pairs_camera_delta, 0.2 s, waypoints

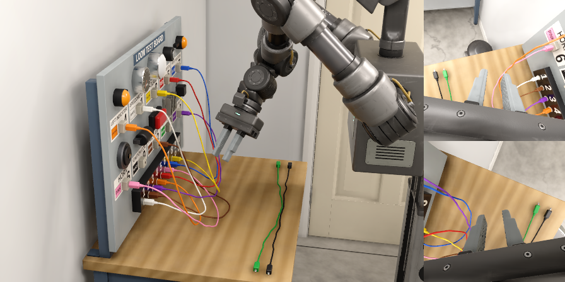R 123 -93 1983, -21 75 63, 91 -9 41, 27. L 25 33 1511, -47 88 -8, -75 -36 56, 24. Base. Camera 890, 0 -92 -39

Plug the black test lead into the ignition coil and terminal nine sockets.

R: position x=+27 y=+17 z=+11 rotation rx=+4.0 ry=+15.1 rz=+5.2 | L: position x=+17 y=+71 z=-12 rotation rx=-3.3 ry=-13.7 rz=-7.9 | base forward=+0 left=+0 turn_left=+0.0
